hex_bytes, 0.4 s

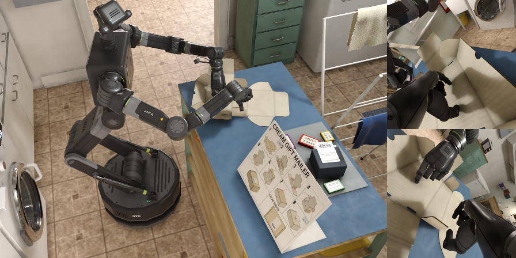R 191 1333 1393, 26 96 -3, 19 -2 98, 17, tips 17 25 106, 17 69 108, 6 44 74, -10 40 66, -21 39 59. L 66 1395 1541, 11 99 -1, 7 0 100, 34, tips 13 -19 123, 15 -92 125, 6 -44 73, -10 -41 65, -22 -40 59. Base. Camera 1412, -3 73 68, 100 4 0

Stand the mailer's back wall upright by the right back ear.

7B97F881E8027E8818D1C8008008008008008008008008008008008008008008007FC80180380080080076F800800800800800800800800800800800800800800800800800800
